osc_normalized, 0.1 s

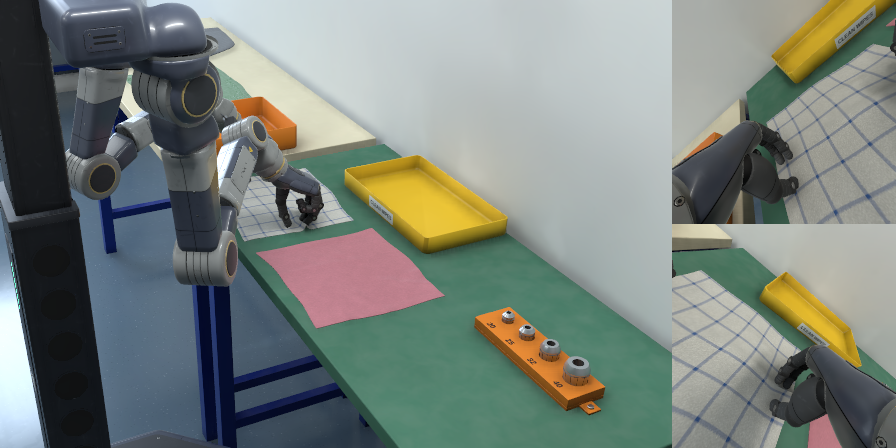R 384 37 15, 1 1 -100, 100 -2 1, 21, tips 15 25 125, 24 60 125, 6 61 125, -10 40 66, -21 39 59. L 387 265 16, 0 0 -100, -100 2 0, 24, tips 15 -23 125, 23 -62 125, 6 -62 125, -10 -40 66, -21 -39 60. Base. Camera -265 -1405 858, 40 78 -48, 89 -45 2

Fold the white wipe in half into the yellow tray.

[0.004, 0.001, -0.002, 0.000, 0.000, 0.000, 1.00, 0.012, 0.077, -0.058, -0.002, -0.045, -0.022, 0.000, -0.041, -0.024, 0.000, 0.000, 0.000, 0.006, 0.000, -0.007, 0.004, 0.001, -0.002, 0.000, 0.000, 0.000, 1.00, 0.013, -0.093, -0.063, -0.008, 0.052, -0.020, -0.006, 0.051, -0.027, 0.000, 0.000, 0.000, 0.006, 0.000, -0.006, 0.000, 0.000, 0.000]
